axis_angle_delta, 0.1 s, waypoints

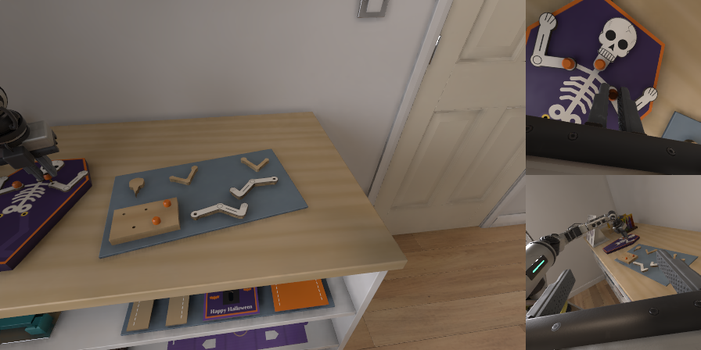R 385 -233 313, 3 100 -7, 99 -4 -11, 110. L 450 580 57, 26 23 -94, 67 -74 0, 13. Camera 124 18 403, 76 17 -63, 21 -98 0

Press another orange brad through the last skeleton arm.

right position: 0.0 0.1 0.0
left position: -0.1 0.0 -0.7; rotation: 0.23 -0.04 -0.97 0.7; gripper: 0.0
